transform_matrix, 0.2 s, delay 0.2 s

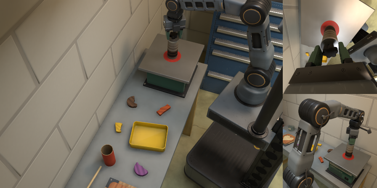R 485 71 305, 0 0 -100, -66 -75 0, 48. Camera -132 1011 1287, 41 -45 -79, -77 -64 -4
matrix: 0.747 -0.665 -0.002 0.485 -0.665 -0.747 0.001 0.071 -0.002 0.001 -1.000 0.305; gripper: 0.048

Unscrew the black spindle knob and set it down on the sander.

matrix: -0.019 -1.000 0.000 0.485 -1.000 0.019 0.002 0.071 -0.002 0.000 -1.000 0.305
